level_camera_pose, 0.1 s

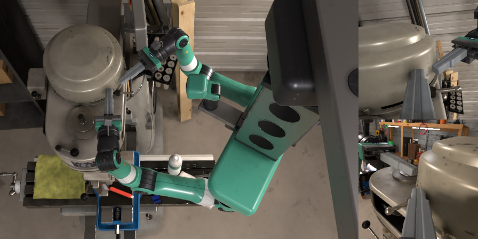R -127 1260 622, -77 14 -62, -63 0 78, 0. L -167 1241 566, -6 14 99, 100 0 6, 0. Base. Camera 3078, 5 93 36, 100 -5 0
R468815406423514438437500578000 L458810391494514599600500506000 B500500500

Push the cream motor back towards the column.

R467815408420514441441500580000 L458810393494514599600500506000
